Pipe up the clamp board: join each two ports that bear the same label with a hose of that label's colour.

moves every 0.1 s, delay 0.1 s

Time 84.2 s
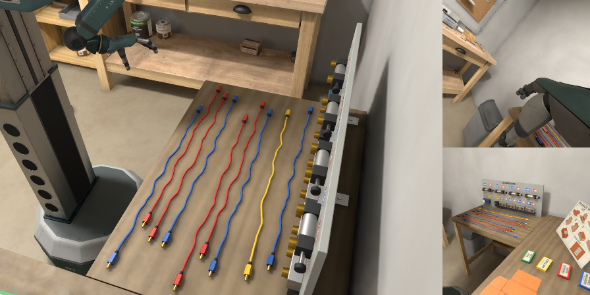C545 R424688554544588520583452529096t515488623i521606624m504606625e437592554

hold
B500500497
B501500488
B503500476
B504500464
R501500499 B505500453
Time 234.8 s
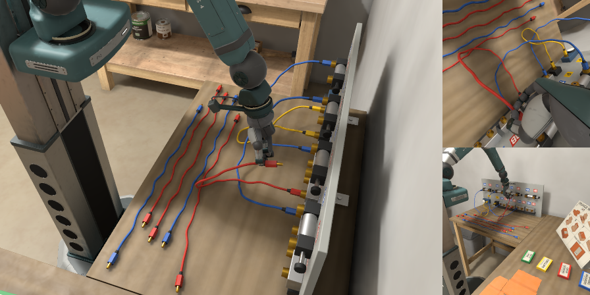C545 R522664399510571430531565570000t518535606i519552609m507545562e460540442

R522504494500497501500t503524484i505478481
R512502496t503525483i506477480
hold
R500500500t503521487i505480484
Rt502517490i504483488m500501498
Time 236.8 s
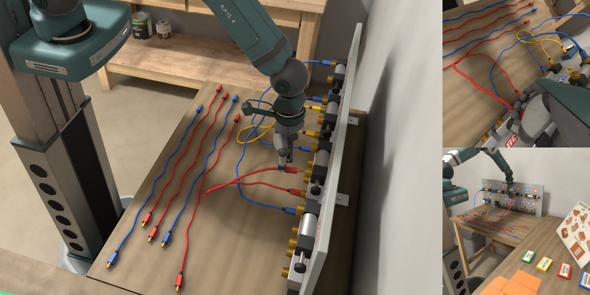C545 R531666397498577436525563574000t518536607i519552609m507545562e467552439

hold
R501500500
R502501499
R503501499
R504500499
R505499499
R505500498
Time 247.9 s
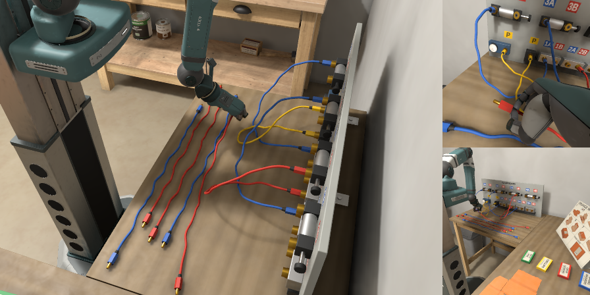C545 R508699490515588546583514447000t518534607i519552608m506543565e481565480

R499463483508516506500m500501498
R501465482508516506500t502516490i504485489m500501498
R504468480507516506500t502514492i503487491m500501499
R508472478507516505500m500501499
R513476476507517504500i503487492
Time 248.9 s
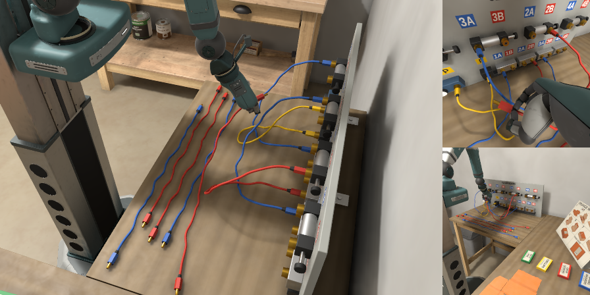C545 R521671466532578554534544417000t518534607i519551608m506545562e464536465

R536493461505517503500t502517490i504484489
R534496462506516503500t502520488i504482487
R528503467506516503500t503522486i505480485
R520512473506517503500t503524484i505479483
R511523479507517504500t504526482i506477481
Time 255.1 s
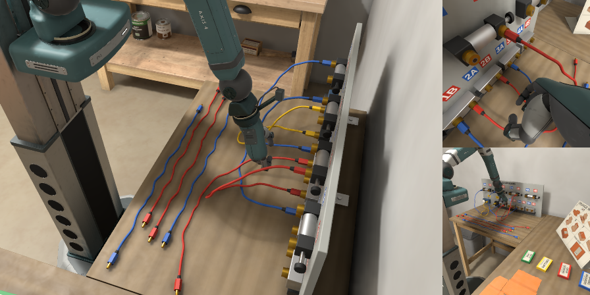C545 R527679427547576545492555417012t517527607i518566607m506543575e467548445

R466474485490484500500
R468480482489485500500
R470486479489486501500
R473493475488486501500
R475498472488486502500
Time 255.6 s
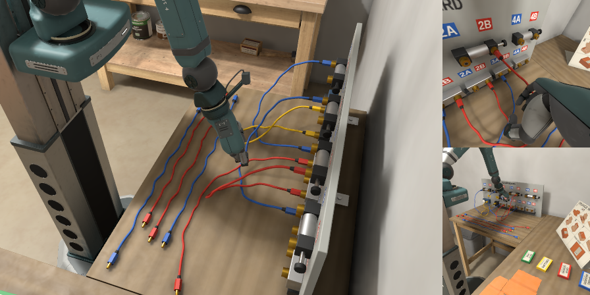C545 R509668418534585540517537408012t517527607i518566607m506543575e454534441

R477503470487486503500
R479506468487487503500
R479508468487488503500
R479507469487488504500
R479507469487488505500
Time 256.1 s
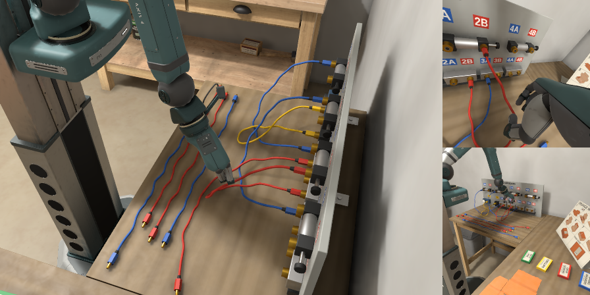C545 R497671401522594526538516409012t517527607i518566607m506543575e449535433

R479507469487488505500
R480507470487488506500
R480506470487488506500
R480507471487488507500
R480507471487489507500
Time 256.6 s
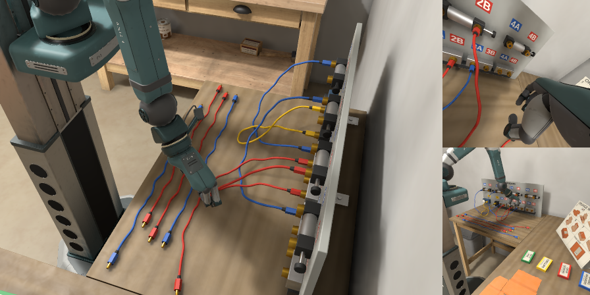C545 R486675384507600505557500418012t517527607i518566607m506543575e445538424

R481508473487489508500
R483509474487489508500
R485510476488489508500
R487512479488488509500
R489514481488488509500
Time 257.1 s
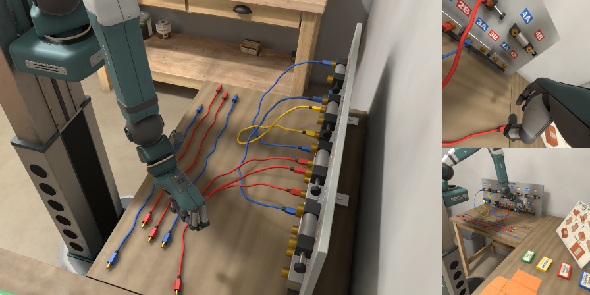C545 R476680370494598482574493433012t517527607i518566607m506543575e442544416

R491516483488488509500
R493517485489488509500
R494518487489489509500
R495519487488489509500
R494520488489489509500
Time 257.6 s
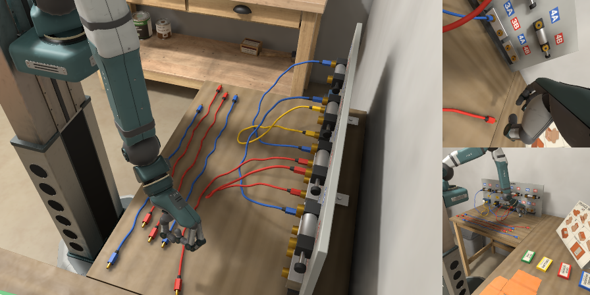C545 R472689361484590460588494453012t517527607i518566607m506543575e442554410

R495522488489490509500
R496524490490491508500
R497526494494494505500
R499525498
R500515500
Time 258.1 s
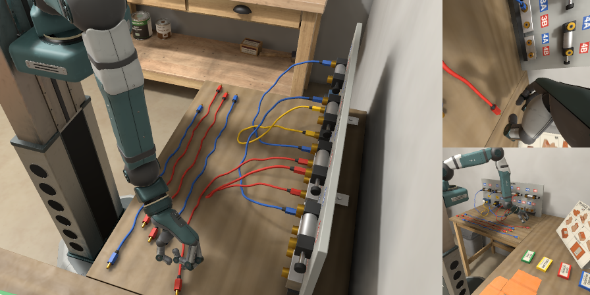C545 R470701355480580443594500467012t517527607i518566607m506543575e444568404

R500505501500500500500
R500500501
hold
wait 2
R500509500
R501518499
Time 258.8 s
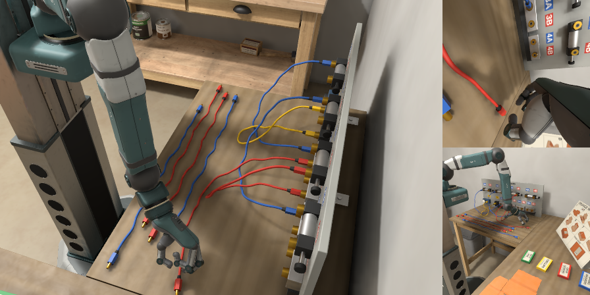C545 R470704355480580443594500467012t517527607i518566607m506543575e444572403

R501521499
R501520500
R500517501
R500513500
R500508500
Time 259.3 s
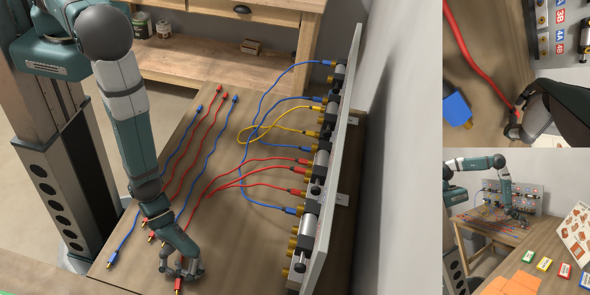C545 R470713355480580443594500467012t517527607i518566607m506543575e445582402

hold
hold
Rt501505500i500496501
hold
Ri501495500
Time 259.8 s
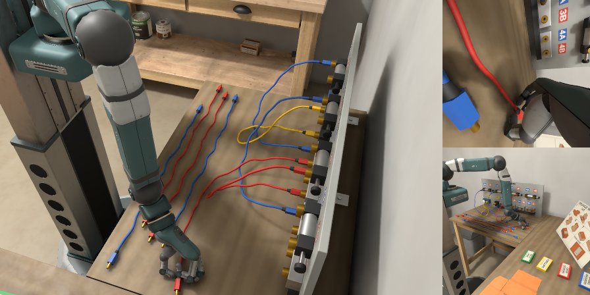C545 R470715355480580443594500467009t517529606i518565608m506543575e445583402

Ri501495500
Rt500501500i501495500
Rt500498500i500495500
Rt500496500i500495500
Ri500495500
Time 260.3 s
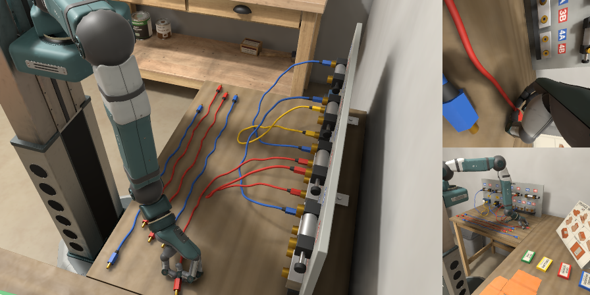C545 R470715355480580443594500467004t517532606i518559608m506543575e445583402

Ri500495500
Ri500496500
Ri500496500
Rt500504499i500497499m500501499
Rt501514494i502489493m500500497
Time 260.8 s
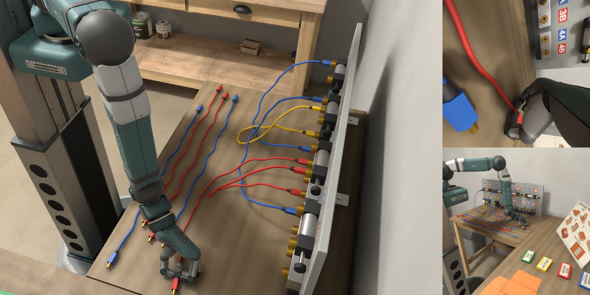C545 R470715354480580443594500467005t517529606i519554607m506543575e445583402

Rt503523489i504482487
Rt503524487i504480485m500500497
Ri504480485m500500497
Rm500500497
Rt504521487i505479485m500500497
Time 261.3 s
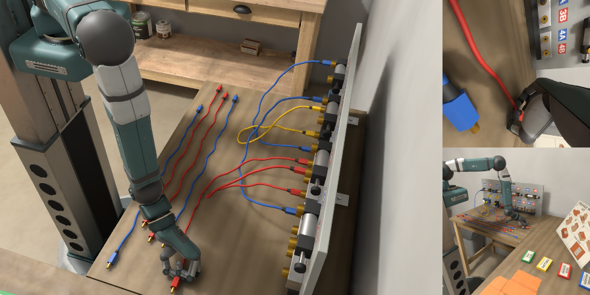C545 R470715355480580443594500467000t517536605i520552606m507543570e445583402

Rt504522486m500500497
R499496501
R499485504500499500500i505478484m500500497
R502473509500498501500t503521486i505479484m500500497
R505465518501496502500t503518489i504482487m500500497
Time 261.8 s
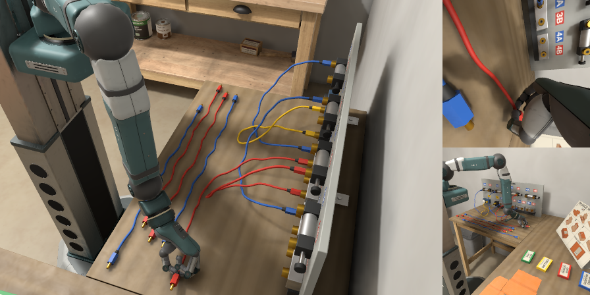C545 R470711356481580443595500468000t517536606i519552607m507544566e445581402

R510462526501493503500t502515492i503485490m500500497
R514463533501491504500t502512494i503487492m500501498
R516465537502490505500t502515492i503484490
R517466539503489506500t503518489i504482487m500502499
R517467540502488506500t504521487i505480485m500501500
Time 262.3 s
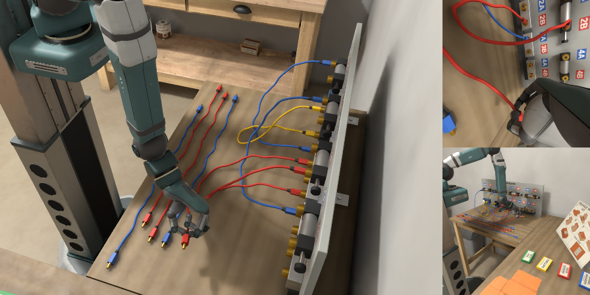C545 R477691372484580442598507483000t517535606i519552608m507544562e449559412

R518468541502487505500t504523485i505479482
R519471542502487505500t504525483i506477480
R519474544502486506500
R520479546501485506500
R521483548501485505500
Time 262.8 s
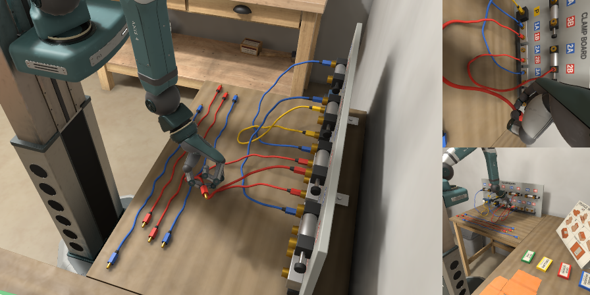C545 R487675395490580441598518508000t517535606i519551608m507545562e451541429

R522487550501484505500
R522491551501484505500
R522495551501483505500
R523496552501483505500
R523496552500483505500
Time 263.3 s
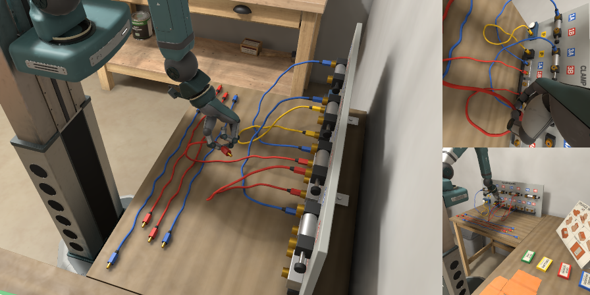C545 R498670421500580440589527537000t517535606i519551608m507545562e455533446

R522496552500483504500
R523497552500483504500
R524497552500483505500
R527497550499484505500
R529496549499484505500
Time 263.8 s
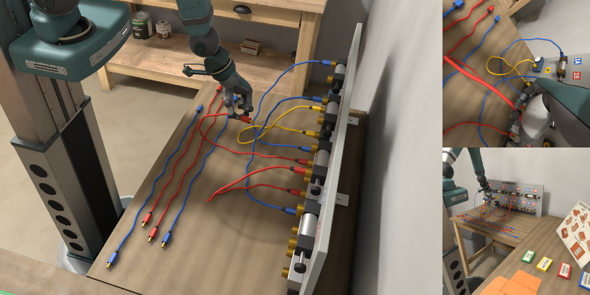C545 R511668447512580442570535562000t517536606i519551608m507545562e458531462

R532496547499485505500
R535496545499486505500
R538496542498487505500
R540496539498487505500
R541497538498488506500
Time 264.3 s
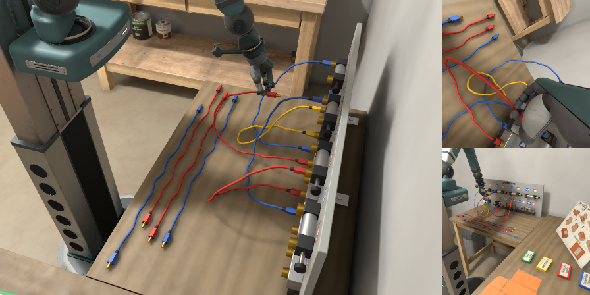C545 R530666470520580443547543577000t517536606i519551608m507545562e463534474

R542496537498489506500
R543496534498490505500
R543498529498492504500
R539500518499495503500
R533502505
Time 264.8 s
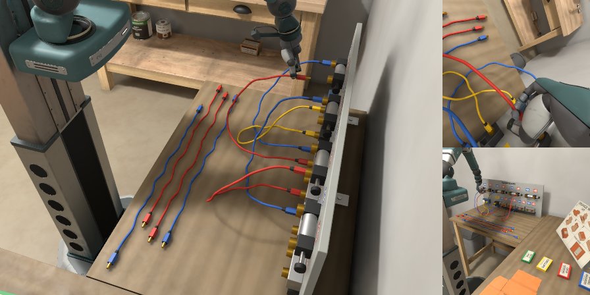C545 R553665487521580444528550582000t517536606i519551608m507545562e471546483

R522503497500501500500
R510502497
R502500499500500499500t504523485i505478482
Rt503520488i504481486m500500499
Rt503516491i504484489m500501498
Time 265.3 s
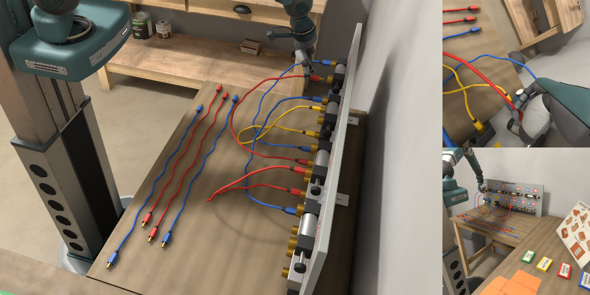C545 R561665486521580444528550582000t517535606i519551608m507545562e476554483

Rt502512494i503487492m500501499
hold
Rm500499501
hold
hold
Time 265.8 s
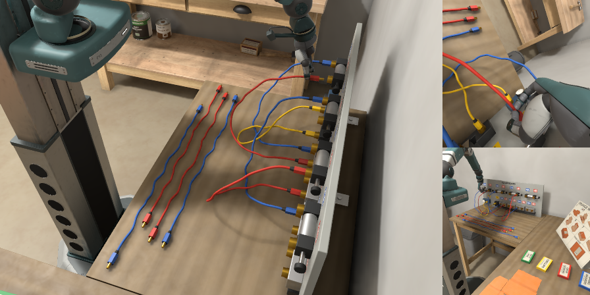C545 R561665486521580444528550582000t517535607i519551609m507546561e476554483

R502499501
R504498501
R504498500
R503499499
R504500499
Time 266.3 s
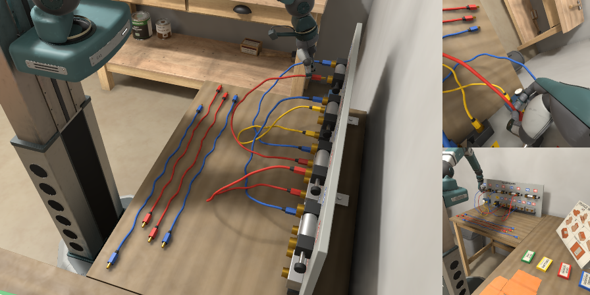C545 R562665486521580444528550582000t517535607i519551609m507545562e476554483

R504500499
R505500498
R505500498
hold
Rt502516491i503485489m500500501
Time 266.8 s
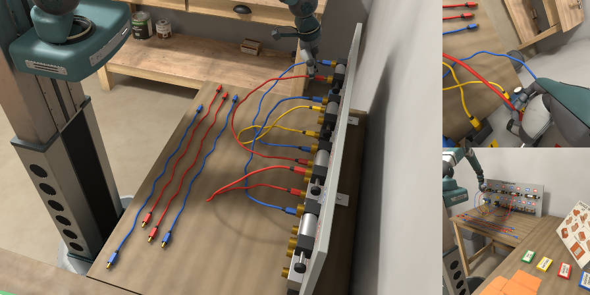C545 R564665486521580443528551582000t517535607i519551609m507545562e477556483

R502500499t503518489i504483487
Rt503520488i504481485
Rt504522486i505480483
Rt504524484i505478481
R503499500t504525483i506477480
R506499501
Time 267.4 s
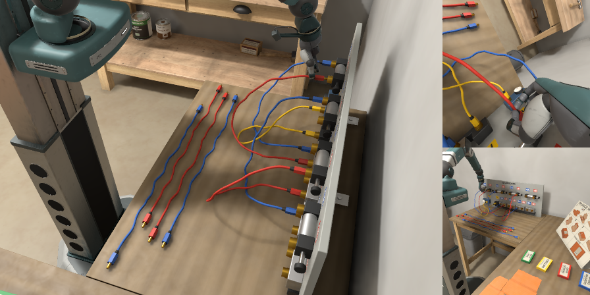C545 R564665486521580443528551582000t517535606i519551608m507545562e477557483

R510499502
R513498500
R513499498
R514498497
R515498496
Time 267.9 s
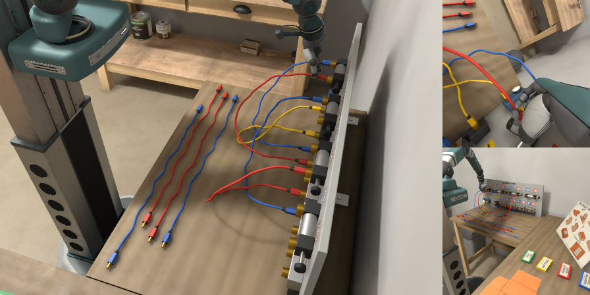C545 R566665486521580443527551582000t518536605i519551607m507545562e478559483

R515498496
hold
R514498496
hold
hold
R514498497
